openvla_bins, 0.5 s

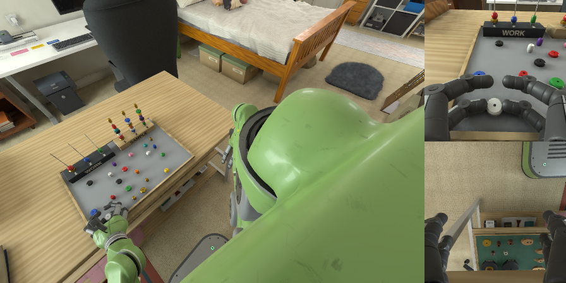R 115 56 800, 0 60 80, -68 59 -44, 126, tips 18 -74 147, 18 74 147, -18 74 147, -18 -74 147. L -388 254 613, -67 -26 70, 68 -59 43, 10, tips 18 16 129, 18 -10 128, -18 -17 130, -18 17 130. Base. Camera 673, 0 -59 -80

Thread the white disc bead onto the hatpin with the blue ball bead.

128 128 128 128 128 128 255 128 128 128 128 128 128 128 128 128 128 128 128 119 84 94 128 128 128 19 128 128 128 128 128 128 128 128 128 128 128 128 128 128 128
